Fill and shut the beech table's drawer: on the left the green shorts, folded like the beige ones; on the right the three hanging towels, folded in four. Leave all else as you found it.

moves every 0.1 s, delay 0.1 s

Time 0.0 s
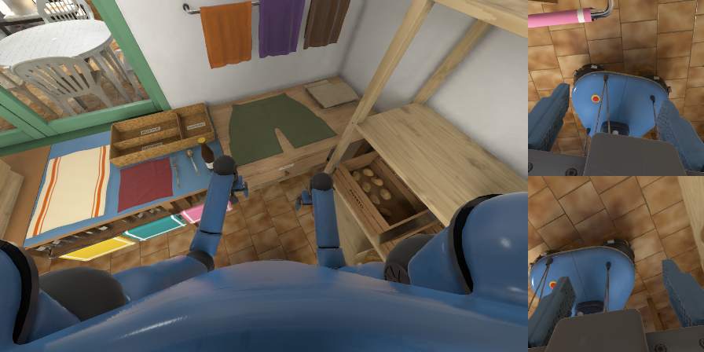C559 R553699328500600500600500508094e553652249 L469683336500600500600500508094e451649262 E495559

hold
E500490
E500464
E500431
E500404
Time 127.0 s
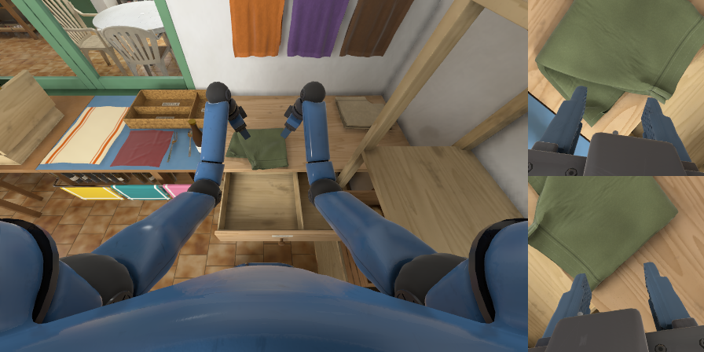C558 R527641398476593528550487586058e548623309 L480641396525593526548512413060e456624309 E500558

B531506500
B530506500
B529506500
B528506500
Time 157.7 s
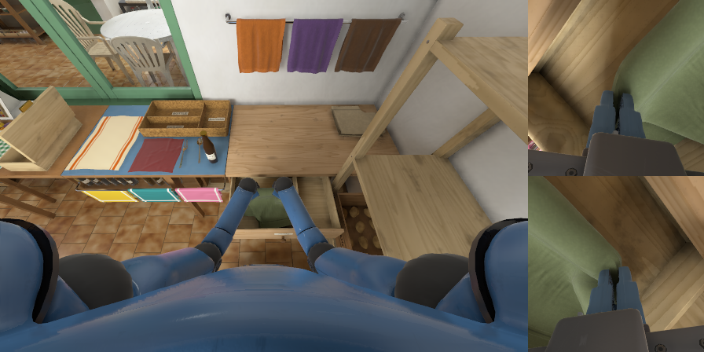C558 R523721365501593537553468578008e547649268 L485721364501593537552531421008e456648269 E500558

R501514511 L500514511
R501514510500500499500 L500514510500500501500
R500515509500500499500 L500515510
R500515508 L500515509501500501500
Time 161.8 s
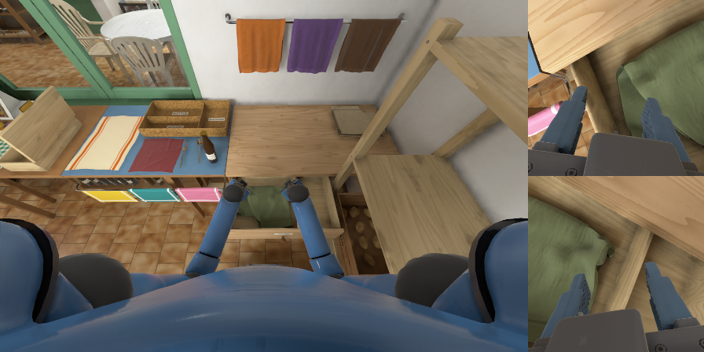C558 R534697358501582558578463551060e554652246 L474697358502582558577535447060e448652248 E500558

R517476495503510507500 L482475495502490493500
R518477495503510507500 L481477497503490492500
R517480495503509507500 L482480498503491493500
R514482497503508506500 L484483499502493495500
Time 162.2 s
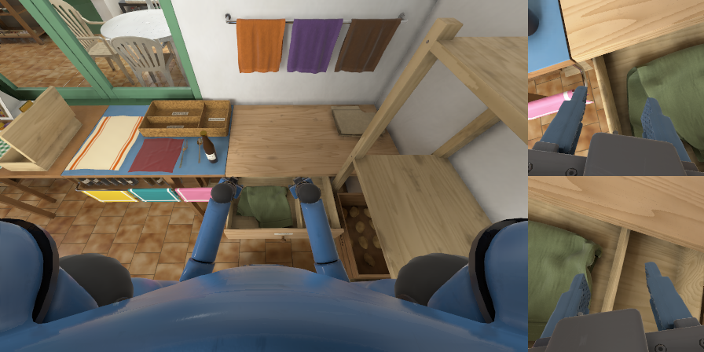C558 R542685355501579562589471535060e555652241 L466685356502578562589526463060e446652243 E500558

R511487498502506504500 L489487500501494496500
R508492498501504502500 L492492500501496497500
R504496499500502501500 L496495501501498499500
hold
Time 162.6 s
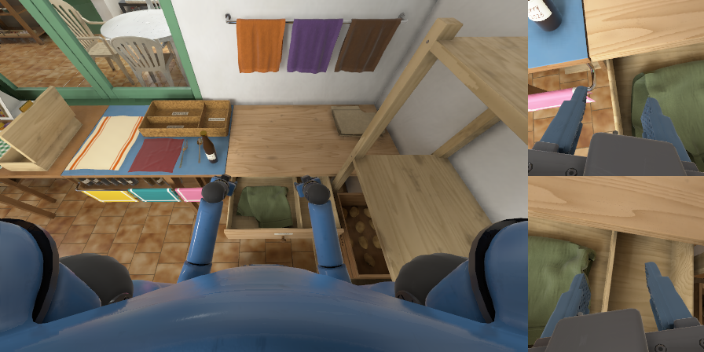C558 R547679353502577564594477526060e555652238 L460679355502577564594521472060e446652241 E500558

L500500500
hold
hold
hold
R498503501500501501500 L502503501500499499500
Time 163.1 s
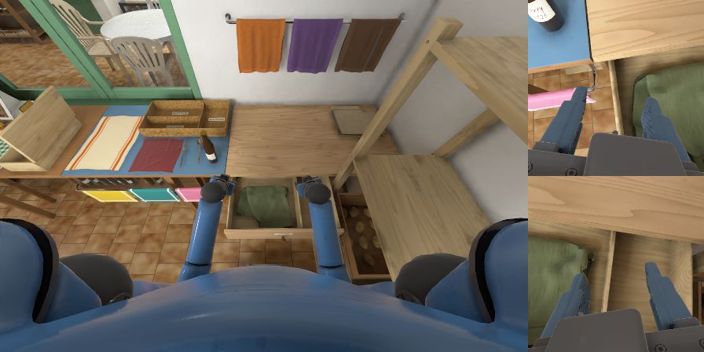C558 R547679353502577564594477525060e555652239 L460679356501577564594521473060e446652241 E500558

R496506502500502502497 L504506502500498498500
R493510503501502503500 L507510503500497498500
R491514504501503503500 L509513503500497497497
R490517505500504504500 L511516504500496496500
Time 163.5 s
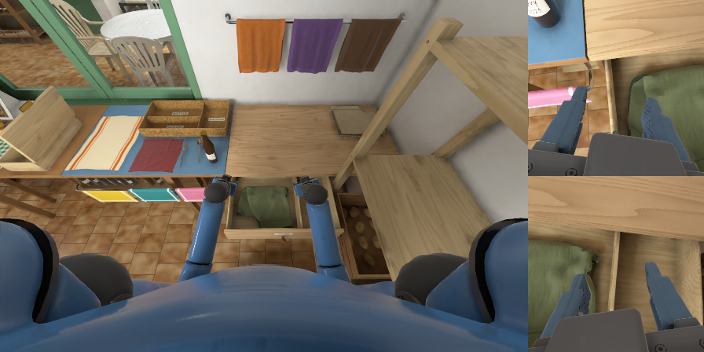C558 R545681354501577564595480523060e556652239 L462681356501577564595519475060e446652242 E500558

R489518505500505505500 L512518505501495495500
R488519505500505505500 L512520505501495495500
R488520506500505505496 L512520505500495496497
R489520506501505505500 L512520505500495496500
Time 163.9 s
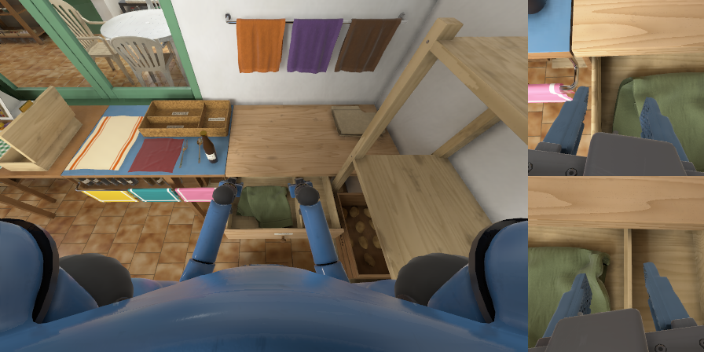C558 R541689357500576564598486516057e555652241 L467690358502576565598513482057e446652243 E500558

R490520506501505505500 L511520505500495495500
R490520505500505505500 L510520505500495495500
R490520505500505505497 L509520505501495495496
R490520506501505505500 L509520504501495496500
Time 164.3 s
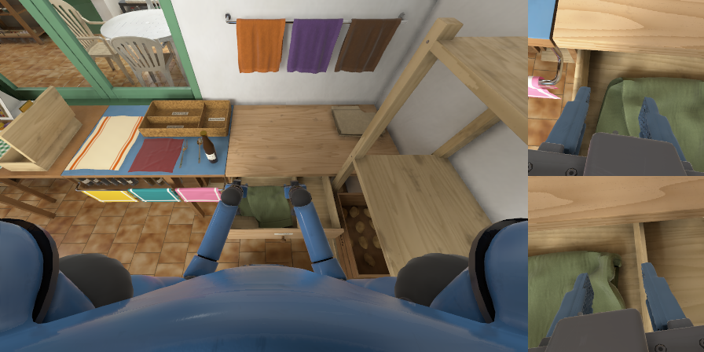C558 R535700360500576565600494507050e555652244 L472700361502576565599505491050e447652246 E500558

R491520506501505505500 L509520504500495496500
R492521505 L508521505500497497500
R492521505500501501500 L508521505
R492521505 L508522505
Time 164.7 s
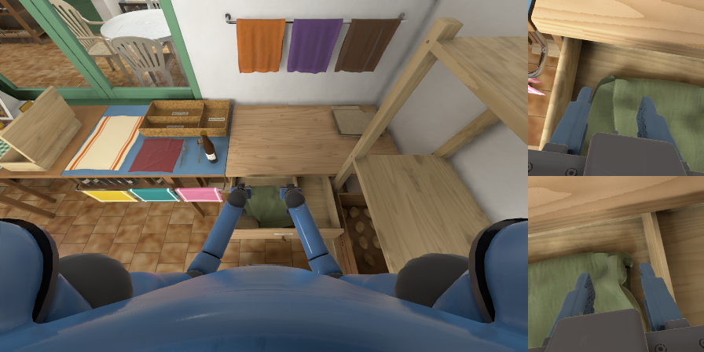C558 R532708362499575566600500501050e554652247 L475708363502575566600500497050e448652250 E500558

R493522505 L508522504501500500500
R493522505 L507522504
R493522504501500501500 L507522504
R493522505 L506522504
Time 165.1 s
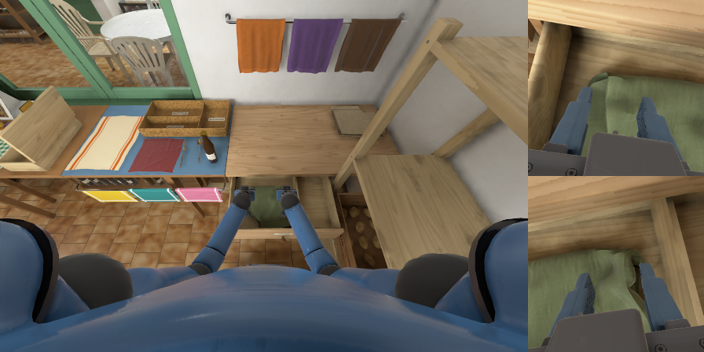C558 R528719365500575566600500501050e552652253 L479719365502575566600500497050e450651254 E500558

R494522506 L506521506
R495520507 L505521507
R497520507 L504520508
R498519510 L502519511501500500500
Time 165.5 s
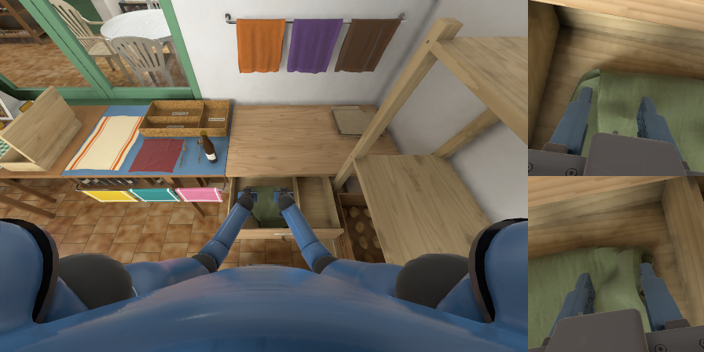C558 R526728367499575567600500501050e550651259 L482728368502575566600500497050e453650261 E500558

R500518514 L500518514
R501515517 L500515517
R501512519 L500512520
R500509519 L500509519
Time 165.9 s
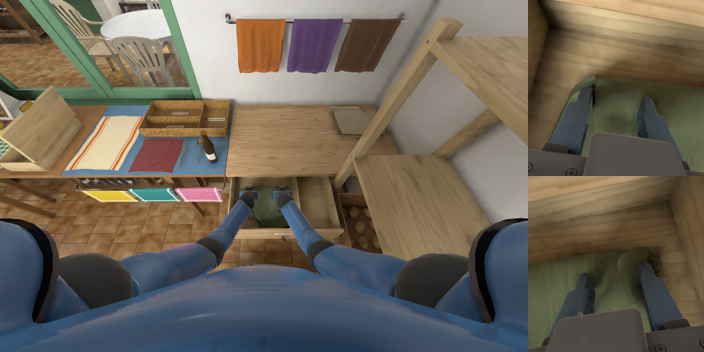C558 R526736373499575567600500501050e547648270 L482736374502574567600500497050e457647273 E500558

R500507517 L500507516
R500506512 L500506511
R500506506 L500506506
L500504502
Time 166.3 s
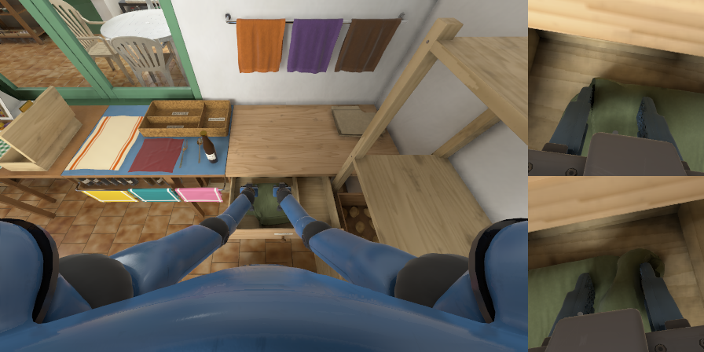C558 R526739381499574567600501501050e543642284 L482739381502574567600500497050e462641287 E500558

R501504500500500500500 L500503500
hold
hold
hold
